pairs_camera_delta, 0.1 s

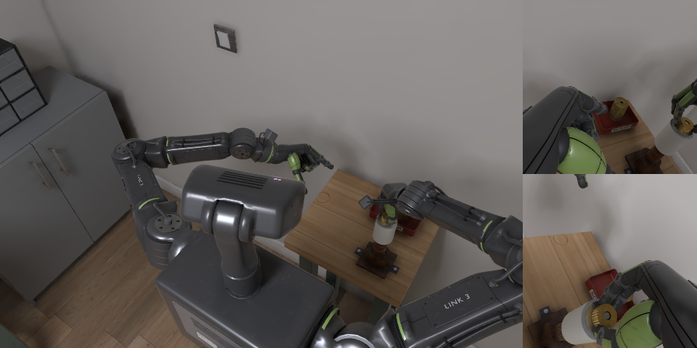R 324 106 1117, 7 67 74, 1 -74 67, 22, tips 15 28 124, 24 65 125, 6 65 125, -10 43 56, -22 41 51. L 151 8 1171, 63 77 7, -67 58 -46, 70, tips 15 12 123, 15 -102 125, 6 -44 74, -10 -40 66, -22 -39 60. Base. Camera 1146, -7 -67 -74

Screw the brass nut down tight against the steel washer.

R: position x=+1 y=-1 z=+1 rotation rx=+1.0 ry=+11.0 rz=+12.2 grip=-15 thumb thumb_x=+2 thumb_y=+14 thumb_z=-4 index index_x=-1 index_y=-7 index_z=-2 middle middle_x=+0 middle_y=-7 middle_z=-3 ring ring_x=+0 ring_y=+0 ring_z=+0 little little_x=+0 little_y=+0 little_z=+0 | L: position x=+0 y=+0 z=+0 rotation rx=+0.0 ry=-0.1 rz=+0.0 grip=+1 thumb thumb_x=+1 thumb_y=-1 thumb_z=+0 index index_x=+0 index_y=-3 index_z=-1 middle middle_x=+0 middle_y=+0 middle_z=+0 ring ring_x=+0 ring_y=+0 ring_z=+0 little little_x=+0 little_y=+0 little_z=+0 | base forward=+0 left=+0 turn_left=+0.0
